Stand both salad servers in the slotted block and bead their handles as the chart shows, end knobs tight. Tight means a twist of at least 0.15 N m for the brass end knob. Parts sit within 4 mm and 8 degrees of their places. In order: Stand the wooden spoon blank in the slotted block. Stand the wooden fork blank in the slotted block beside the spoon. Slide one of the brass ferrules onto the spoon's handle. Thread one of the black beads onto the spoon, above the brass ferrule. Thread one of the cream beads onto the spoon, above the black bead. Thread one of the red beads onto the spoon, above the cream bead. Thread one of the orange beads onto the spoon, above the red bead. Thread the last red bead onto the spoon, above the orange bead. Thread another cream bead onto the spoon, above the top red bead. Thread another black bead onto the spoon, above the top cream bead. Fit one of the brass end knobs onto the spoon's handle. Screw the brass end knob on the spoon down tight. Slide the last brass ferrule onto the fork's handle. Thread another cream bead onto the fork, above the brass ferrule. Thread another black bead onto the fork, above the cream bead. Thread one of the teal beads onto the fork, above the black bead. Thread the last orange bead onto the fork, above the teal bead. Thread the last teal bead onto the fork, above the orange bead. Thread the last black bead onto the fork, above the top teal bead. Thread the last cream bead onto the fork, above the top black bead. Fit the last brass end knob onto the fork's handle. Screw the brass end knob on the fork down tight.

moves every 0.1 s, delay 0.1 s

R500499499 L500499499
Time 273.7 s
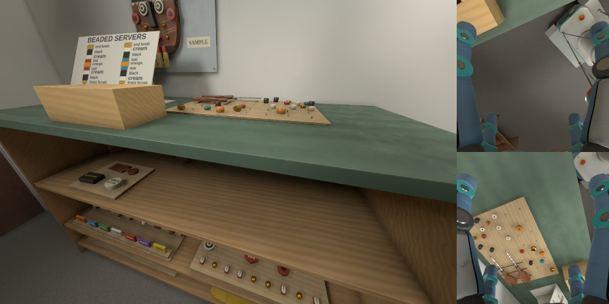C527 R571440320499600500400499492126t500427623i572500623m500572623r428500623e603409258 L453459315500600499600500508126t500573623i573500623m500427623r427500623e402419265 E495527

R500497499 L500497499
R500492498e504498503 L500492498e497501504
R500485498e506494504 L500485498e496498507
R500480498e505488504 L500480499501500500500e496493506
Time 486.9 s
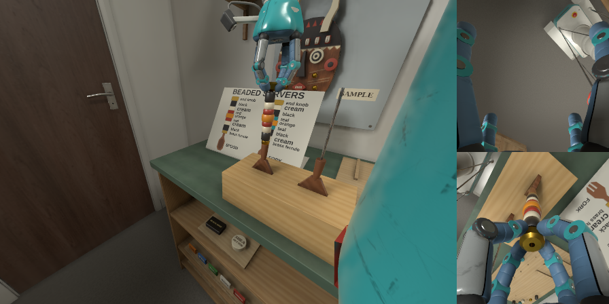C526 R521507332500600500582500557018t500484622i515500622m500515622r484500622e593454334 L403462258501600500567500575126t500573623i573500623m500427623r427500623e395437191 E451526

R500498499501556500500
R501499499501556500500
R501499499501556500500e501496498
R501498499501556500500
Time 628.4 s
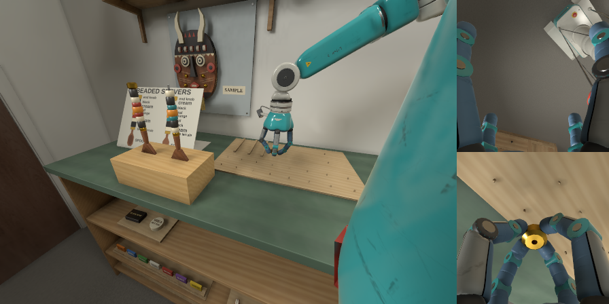C526 R536556359500600500597500477018t500484622i518500622m500515622r486500622e594465336 L403462258501600500567500575126t500573623i573500623m500427623r427500623e395437191 E451526

R474471495500463501500
R471468495499463501500
R472468495499464500500
R472468495500464500500
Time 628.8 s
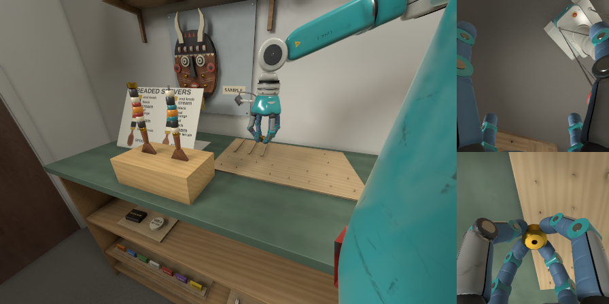C526 R525544357500600500595501531018t500484622i518500622m500515622r486500622e591464338 L403462258501600500567500575126t500573623i573500623m500427623r427500623e395437191 E451526

R472468495500463500500
R471468495500463500500e480498509
R471468494500463500500
R472468494500464500500
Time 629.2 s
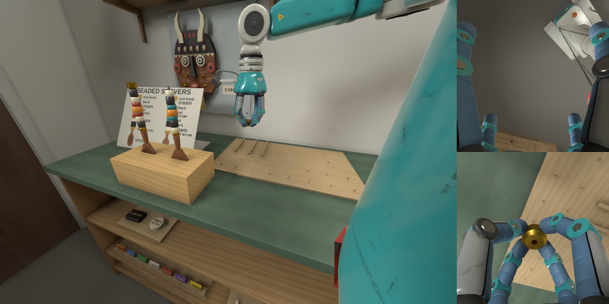C526 R512530356500600500565500576018t500484622i518500622m500515622r486500622e583464342 L403462258501600500567500575126t500573623i573500623m500427623r427500623e395436191 E451526

R472468495500464500500
R472468495500463500500
R472469495500463500500
R472469495500464500500
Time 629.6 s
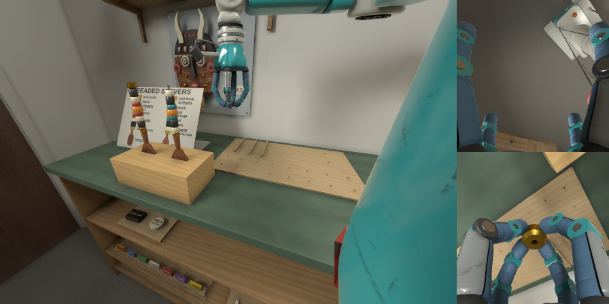C526 R500517353500600500515500599018t500484622i518500622m500515622r486500622e573464346 L403462258501600500567500575126t500573623i573500623m500427623r427500623e395436191 E451526

R473470495500464500500
R480477495499463500500
R487485497499463500500i480499489m501481489r518499490
R488487497500464500500i480499489m501481489r518499490e485497501
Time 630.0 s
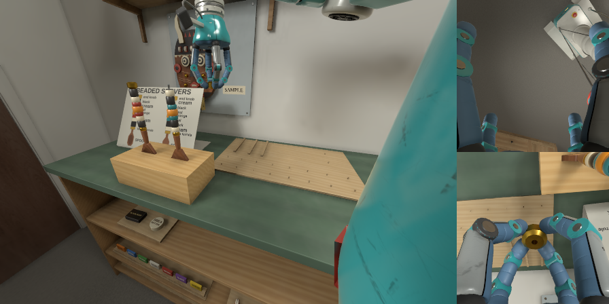C526 R489507352500600499461501592018t500484622i518500622m500515622r486500622e562464348 L403462258501600500567500575126t500573623i573500623m500427623r427500623e396436191 E451526

R483485496500465500500i480499489m501481489r518499490e480496501
R471480494500467500500i480499489m501481489r518499490e468495500
R462478493500471500500i480499489m501481489r518499490
R461483493500476500500i480499489m502481490r518499490
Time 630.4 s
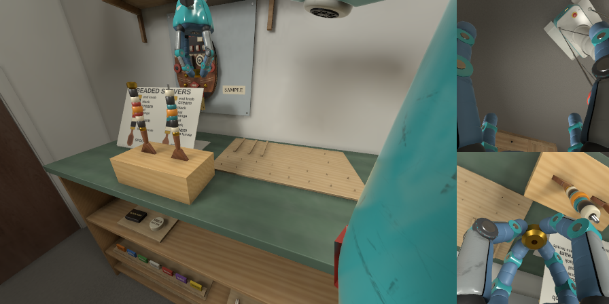C526 R479499350500600499421501562018t500484622i518500622m500515622r486500622e552462348 L403461258501600500567500575126t500573623i573500623m500427623r427500623e395436191 E451526

R466489493501480501500i480499489m502481490r518499490
R474494494501485501500i480499489m502481490r518499490
R481496496500489500500i480499489m502481489r518499490
R489498498500494500500i480499489m502481489r517499490
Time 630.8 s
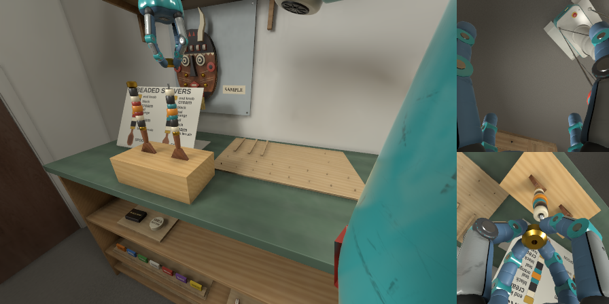C526 R465496348500600500408500538018t500484622i518500622m500515623r486500622e536461347 L403461258501600500567500575126t500573623i573500623m500427623r427500623e396436191 E451526

R497499499i480499489m502481489r517499490
Ri480499489m502481490r517499490
Ri480499489m502481490r517499490
Ri480499489m502481490r517499490
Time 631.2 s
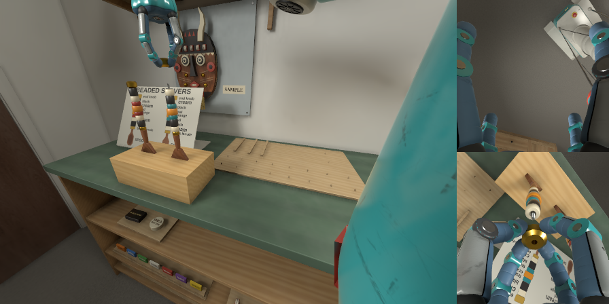C526 R463496347500600500406500535018t500484622i518500622m500515622r486500622e533461346 L403461258501600500567500575126t500573623i573500623m500427623r427500623e396436191 E451526

Ri480499489m502481489r517499490
R501502500i480499489m502481489r517499490
R501507501i480499489m502481489r517499490
R501511501i480499488m502481489r517499490
R500513501i480499488m502481489r517499490
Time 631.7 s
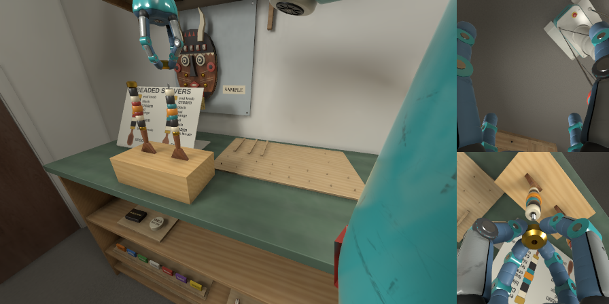C526 R463497348500600500406500535018t500484622i518500622m500515622r486500622e534462346 L403461258501600500567500575126t500573623i573500623m500427623r427500623e396436191 E451526

R500511500i480499489m502481490r517499491
R501507499i480499489m502481489r517499490
R501503499i480499489m502481489r517499490
Ri480499489m502481489r518499490
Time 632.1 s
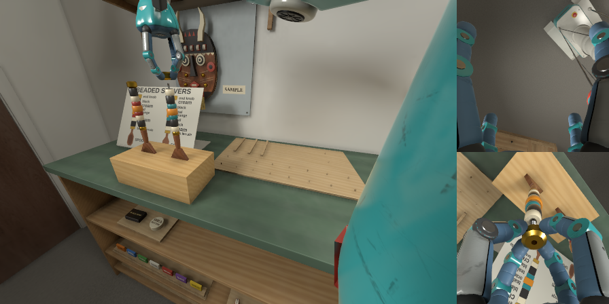C526 R463503348500600500406500535018t500483622i518500622m500515622r486500622e534464347 L403461258501600500567500575126t500573623i573500623m500427623r427500623e396436191 E451526

R501499499i480499489m502481490r518499490
Ri480499489m502481490r517499490
Ri480499489m502481490r517499490
Ri480499489m502481489r517499490
Ri480499489m502481489r517499490
Ri480499489m502481489r517499490
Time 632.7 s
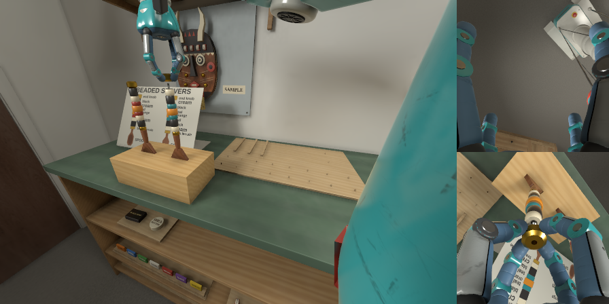C526 R463503348500600500406500535018t500484622i518500622m500515622r486500622e534464347 L403461258501600500567500575126t500573623i573500623m500427623r427500623e396436191 E451526

Ri480499489m502481489r517499490
Ri480499489m502481490r517499490
Ri480499489m502481490r517499490
Ri480499489m502481490r517499490
Ri480499489m502481489r517499490
Ri480499489m502481489r517498490
Ri480498489m503481489r517498490
R502499499i480498489m503481489r517498490
R502500499i480498489m503481489r517498490
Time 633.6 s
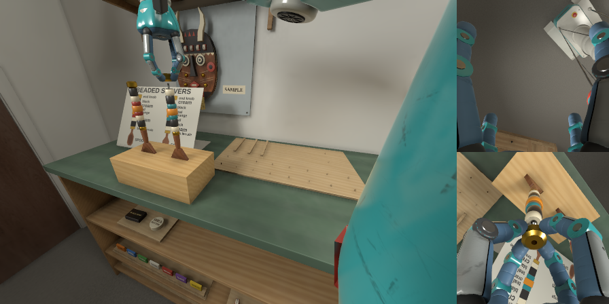C526 R464503348500600500406500535018t500484622i518500622m500515622r486500622e534464347 L403461258501600500567500575126t500573623i573500623m500427623r427500623e396436191 E451526

R501502499i480498489m503481489r517498490
R501503499i480498489m503481489r517498490
R501505499i480498489m503481489r517498490
R501505500i480498489m503481489r517498490
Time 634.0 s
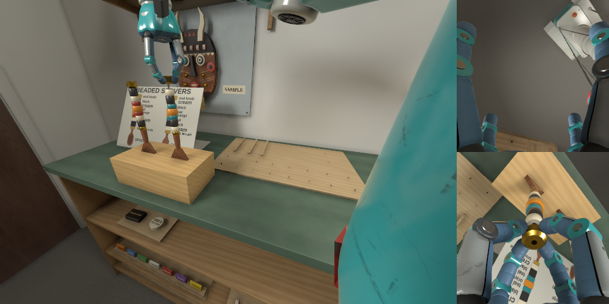C526 R464505348500600500406500535018t500483622i518500622m500515622r486500622e535465347 L403461258501600500567500575126t500573623i573500623m500427623r427500623e396436191 E451526

R501504500i480498489m503481489r517498490
R500502499i480498489m503481489r517498490
R500501499i480498489m503481489r517498490
Ri480498489m503482489r517498490
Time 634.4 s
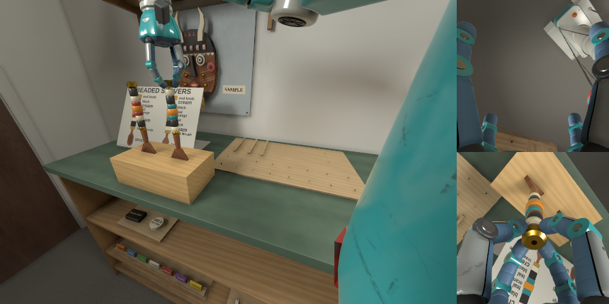C526 R464507348500600500406500535018t500484622i518500622m500515622r486500622e535466347 L403461258501600500567500575126t500573623i573500623m500427623r427500623e396436191 E451526

Ri480498489m503482490r517498491
Rt501514493i480498489m503482490r517498491
R501500500500503500500i480498489m503482490r517498490
R501500499500522500500i480498489m503482490r517498490
R501500499500542500500i480498489m503482490r517498490
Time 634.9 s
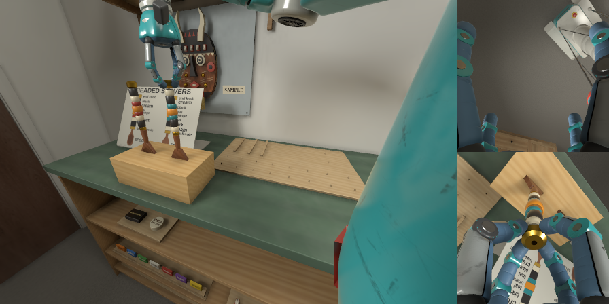C526 R464507348500600500408500540018t500484622i518500622m500515622r486500622e535466347 L403461258501600500567500575126t500573623i573500623m500427623r427500623e396436191 E451526

R501500500500552500500i480498489m503482490r517498490
R501500500501555500500i480498489m503482490r517498490
R501500500501555500500i480498489m503482490r517498490
R501500500501554500500i480498489m503482490r517498490
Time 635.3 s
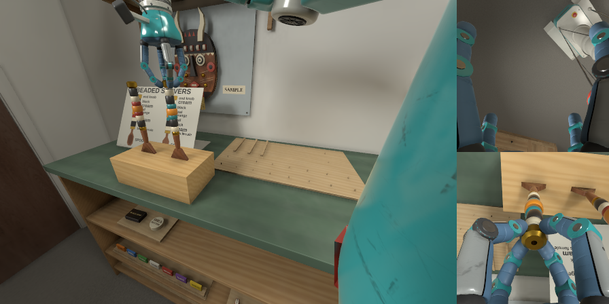C526 R464507348500600500461500592018t500484622i518500622m500515622r486500622e535466347 L403461258501600500567500575126t500573623i573500623m500427623r427500623e396436191 E451526

R501500500500554500500i480498489m503482490r517498490
R501500500500555500500i480498489m503482490r517498490
R501500500501555500500i480498489m503482490r517498491
R501500499501555500500t501514492i480498489m503482490r517498491e503496500
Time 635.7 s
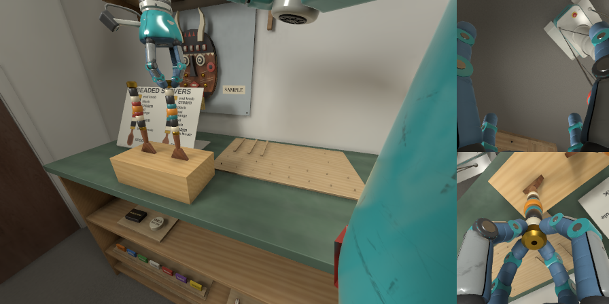C526 R464507348500600500548500588018t500484622i518500622m500515622r486500622e535465347 L403461258501600500567500575126t500573623i573500623m500427623r427500623e396436191 E451526

R501500499501555501500i480498489m503482490r517498491
R501500500501555501500i480498489m503482490r517498490
R501500500500554500500i480498489m503482490r517498491
R501500500500554500500i480498489m503482491r517498491
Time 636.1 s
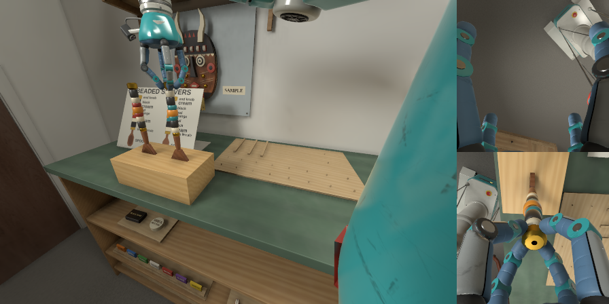C526 R464508348500600500597500526018t500484622i518500622m500515622r486500622e535464347 L403462258501600500567500575126t500573623i573500623m500427623r427500623e395437191 E451526

R501500500501554500500i480498489m503482491r517498491
R502500500501554500500i480498489m503482490r517498491
R502500501501554500500i480498489m503482490r517498491
R502500501500554500500i480498489m503481490r517498491e501494499
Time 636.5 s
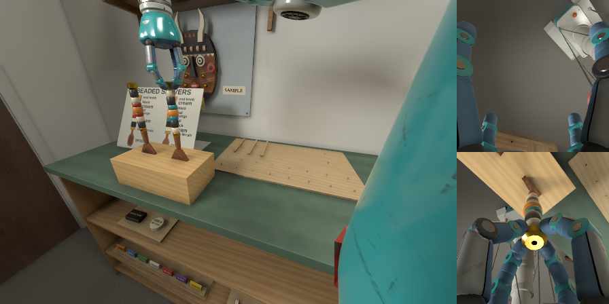C526 R464508348500600500586500449018t500484622i518500622m500515622r486500622e535463347 L403462258501600500567500575126t500573623i573500623m500427623r427500623e395437191 E451526

R502500501500554500500i480498489m503482490r517498491
R502500500501554500500i480498489m503482490r517498491
R501500500501554500500i480498489m503482490r517498491
R502500500500554500500i480498489m503482490r517498491
